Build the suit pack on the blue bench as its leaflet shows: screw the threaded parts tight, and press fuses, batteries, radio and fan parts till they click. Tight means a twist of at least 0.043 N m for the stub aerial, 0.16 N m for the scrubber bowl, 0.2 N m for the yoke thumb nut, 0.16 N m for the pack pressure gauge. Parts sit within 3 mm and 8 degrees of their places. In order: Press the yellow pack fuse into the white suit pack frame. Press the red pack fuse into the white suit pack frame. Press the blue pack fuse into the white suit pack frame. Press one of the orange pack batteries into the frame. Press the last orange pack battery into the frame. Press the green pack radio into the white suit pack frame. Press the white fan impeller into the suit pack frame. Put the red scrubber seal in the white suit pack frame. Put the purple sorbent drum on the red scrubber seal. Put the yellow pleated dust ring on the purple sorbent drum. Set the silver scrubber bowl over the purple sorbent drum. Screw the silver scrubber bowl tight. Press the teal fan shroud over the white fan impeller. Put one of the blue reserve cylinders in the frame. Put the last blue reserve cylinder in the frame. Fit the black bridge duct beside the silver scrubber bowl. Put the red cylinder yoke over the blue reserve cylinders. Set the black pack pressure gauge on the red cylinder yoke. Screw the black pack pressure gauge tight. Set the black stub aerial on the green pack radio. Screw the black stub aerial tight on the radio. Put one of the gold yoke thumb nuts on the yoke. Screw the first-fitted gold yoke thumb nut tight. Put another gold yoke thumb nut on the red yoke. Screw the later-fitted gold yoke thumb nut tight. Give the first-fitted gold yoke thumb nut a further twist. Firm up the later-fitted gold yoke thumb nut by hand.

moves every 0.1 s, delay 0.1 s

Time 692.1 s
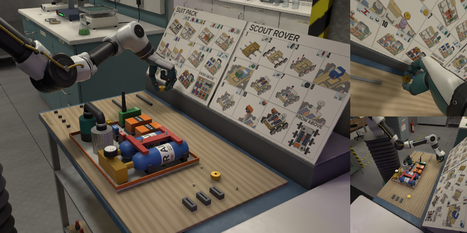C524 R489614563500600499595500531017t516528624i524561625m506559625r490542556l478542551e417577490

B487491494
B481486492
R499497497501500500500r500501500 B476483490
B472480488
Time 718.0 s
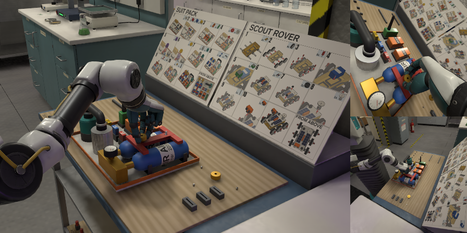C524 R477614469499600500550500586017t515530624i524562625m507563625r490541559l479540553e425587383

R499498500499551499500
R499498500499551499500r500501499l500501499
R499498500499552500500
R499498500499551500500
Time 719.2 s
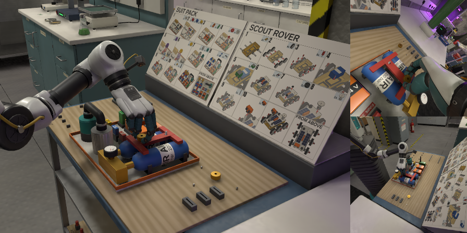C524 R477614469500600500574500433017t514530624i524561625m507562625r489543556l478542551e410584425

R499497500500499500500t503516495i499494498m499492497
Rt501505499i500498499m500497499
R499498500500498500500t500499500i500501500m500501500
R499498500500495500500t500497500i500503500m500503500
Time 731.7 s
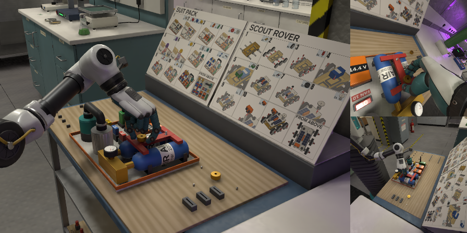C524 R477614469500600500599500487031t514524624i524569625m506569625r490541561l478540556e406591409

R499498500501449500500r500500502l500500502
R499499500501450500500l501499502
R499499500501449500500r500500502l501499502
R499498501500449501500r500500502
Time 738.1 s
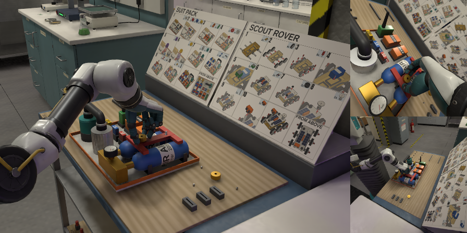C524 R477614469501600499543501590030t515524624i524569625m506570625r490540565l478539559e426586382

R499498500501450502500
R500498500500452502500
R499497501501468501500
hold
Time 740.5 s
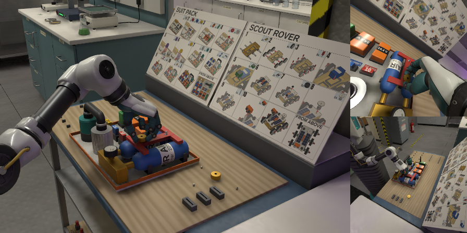C524 R477614469499600501595501530016t514531624i524563625m505562624r490540559l479540554e409592400

R499498500498552500500r500501499l500501498
R499498500498552500500
R500498500499548500500
R499498500499530500500t504519494r499501499
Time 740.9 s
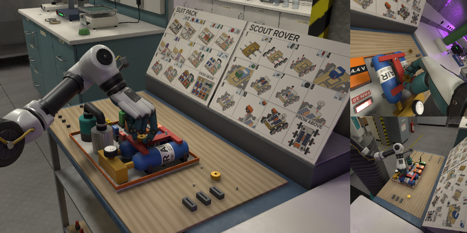C524 R477614469500600501589501455016t513530624i524562625m505562624r490541557l478541551e407587419

R499497500499512500500
hold
Rt507519494r500501499
R499498499t505514496i498493498m500495498
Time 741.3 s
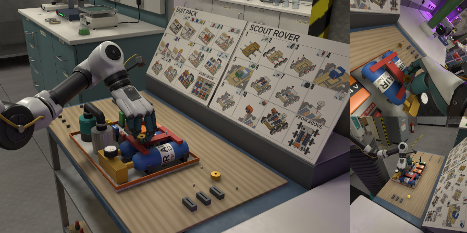C524 R477614469500600500574500433016t512531624i524562625m505562624r490542556l478541551e409583425

Rt501505499i499497499m500498499r500501500
Rt499499500i500501500m500501500r500499500
Rt499497500i500503500m500503500
Rt500496500i500505500m500505500
Rt502496500i500506500m500507501r500500503l500500503
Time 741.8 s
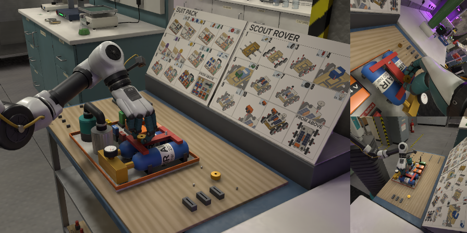C524 R478614469500600500574500433021t512528624i524564625m505563624r490542556l478541551e410583425

Ri500504500m501504501r500499504l500499503
Rt502499500r500499507l501498506
Rl500499503
R499495500t501500500r500499504l500500503
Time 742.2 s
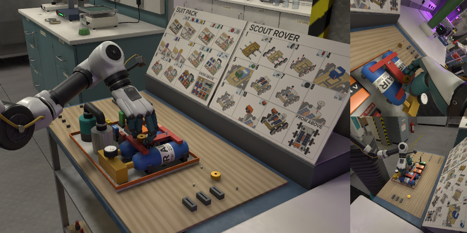C524 R478614469500600500574500433030t514524624i524569625m506569625r490541560l478540555e410583425

R499491500r500500502l500500502
R499484500r500500502
R498481499r500500502
R498486499l501500501
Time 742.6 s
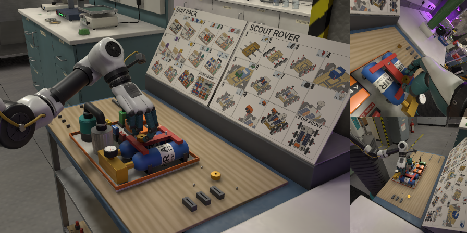C524 R478611469500600500574500433030t515524624i524569625m506569625r490541565l478540558e410583425

hold
hold
Rl500500501
R501497499500498500500t500496500i500503500m500504500
R510491496500487500500
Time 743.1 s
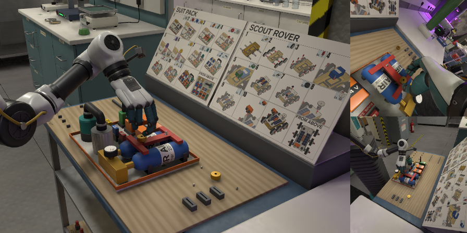C524 R477608469500600500574500433030t515524624i524569625m506569625r490540566l479540559e410582426

R519486492500476500500
R526489489501471500500i500501500
R529494488501469500500
R529497488500469500500
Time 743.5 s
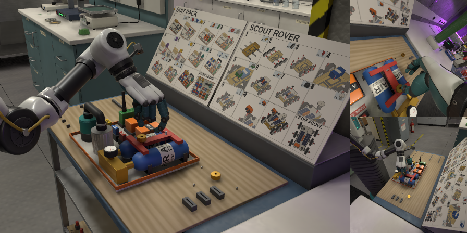C524 R485604466499600500590501457037t515521624i524572625m506573625r490540566l479540560e415584419

R529498488500470499500
R530498488500469499500
R530498488501469500500
R529498488501470500500
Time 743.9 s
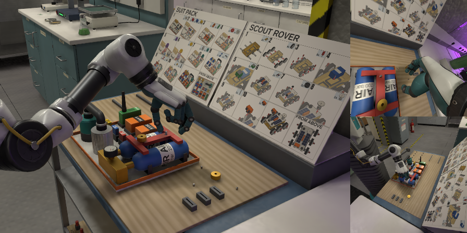C524 R499604461500600499600500502037t515521624i524573625m506573625r490540566l479540560e427584402

R529498488501470500500
R529498488501469500500
R530498488501469500500
R530501488501470500500
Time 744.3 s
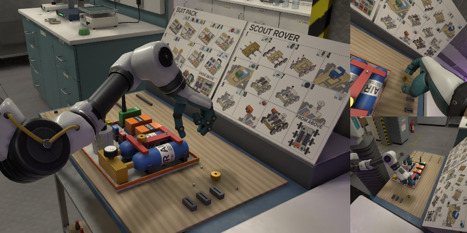C524 R512604456499600499589501546037t515521624i524573625m506573625r490540566l479540560e441576385

R528506489501471500500
R521515492501474500500
R514522494501479500500
R506526497500486499500
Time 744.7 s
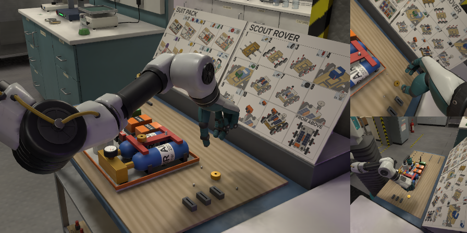C524 R524608452499600500562501579037t515521624i524573625m506573625r490540566l479540560e449567380

R501527499500491499500
R498527500500494500500
R498525500500495500500
R499516499500496500500
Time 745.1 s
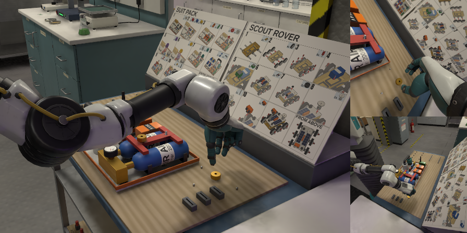C524 R525620452499600500548500588037t515521624i524573625m506573625r490540566l479540560e449567385

R498507499
hold
R498499500
R499498500
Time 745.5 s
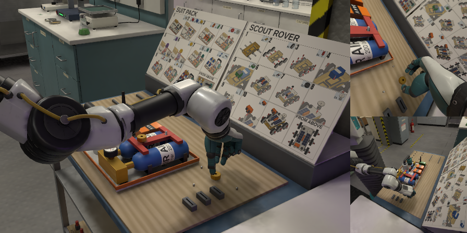C524 R525625451499600500545501589037t515521624i524573625m506573625r490540566l479540560e449568387

hold
hold
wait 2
R498497499
hold
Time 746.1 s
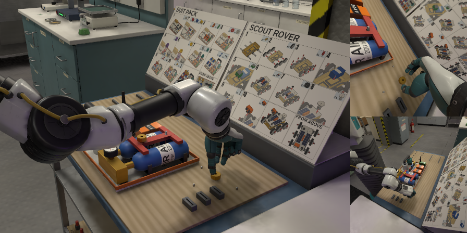C524 R526625451499600500545501589037t515521624i524573625m506573625r490540566l479540560e449568388

hold
hold
R498507500
R498516500
R498517500500500499500
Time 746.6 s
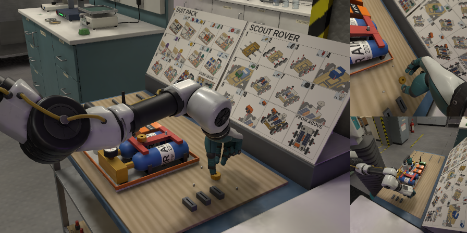C524 R525626451499600500545501589037t515521624i524573625m506573625r490540566l479540560e448568388

R498511500
R498505500
hold
hold
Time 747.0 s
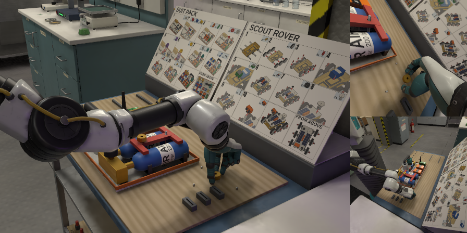C524 R525632451500600500545500589037t515521624i524573625m506573625r490540566l479540560e447569391

hold
Rt500505500i500495500m500495500
hold
Rt500505500i500494500m500495500
Rt500504500i500494500m500495500
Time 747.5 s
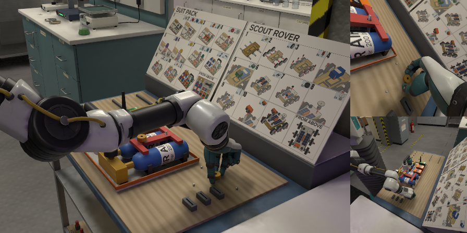C524 R525632451500600500545500589029t515525624i524568626m506568625r490540566l479540560e447569391

Rt500503500i500494500m500495500
Rt500504500i500494500m500495500
Rt500504500i500494500m500495500
Rt500502499i499498499m500499499
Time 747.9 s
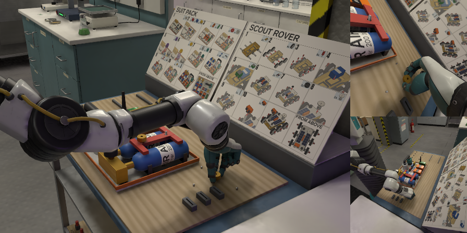C524 R525632452500600500545500589020t515528624i524562626m506563626r490540566l479540560e447569391

Rt501509498i499496498m500497498r500500498l500500498
Rt502515496i498493497m500494497r500500497
R498496499t502517495i499492497m499493497l501500497
R498493499t501517495i499491497m499492497r500500497
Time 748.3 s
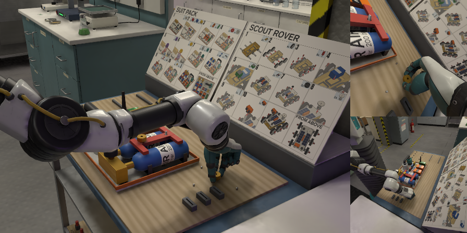C524 R525633451500600500545500589018t515529624i524561625m507563625r490540564l478540558e447569391

R499486499r500500497l501501498
R499477500m500491497r500500497l500500498
R499478500r500500497l500500498
R498487500
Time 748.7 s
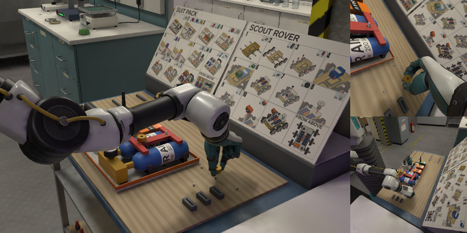C524 R525626451500600500545500589017t515530624i525561625m506562625r490540560l479540555e448568387

Rm500492497r500501497l500501498
hold
hold
R499476500500496500500t502516495r500501498l500501498
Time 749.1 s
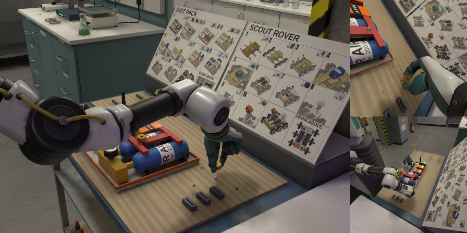C524 R525625451500600500545500589017t515529624i525561625m506563625r490541558l478541553e448568387

R497456501500490500500
R491452506501482499500
R482463513501475499500r499502499
R476477519500472500500
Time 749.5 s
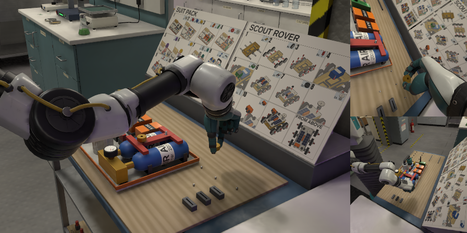C524 R523610453501600500527499596017t515530624i525561625m506563625r490542556l478542551e452564384

R473490522500470500500
R471496525501469500500
R471498524501469500500
R471498524501469499500
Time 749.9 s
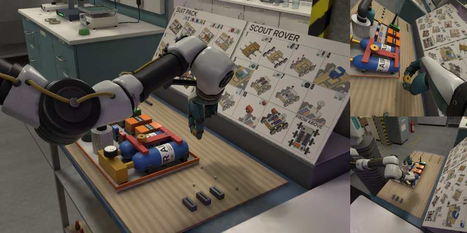C524 R512606463501600502483499599017t515530624i525561625m506563625r490543556l478542551e453562392

R471498523501469499500
R471497523500469500500
R472498523500470500500
R474503521501472499500
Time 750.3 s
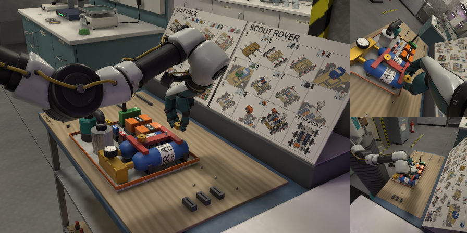C524 R501607473501600503441498581017t515530624i525561625m506563625r490543556l478542551e451560408

R478507517501475499500
R486506509500485500500
R493503503500494500500
hold
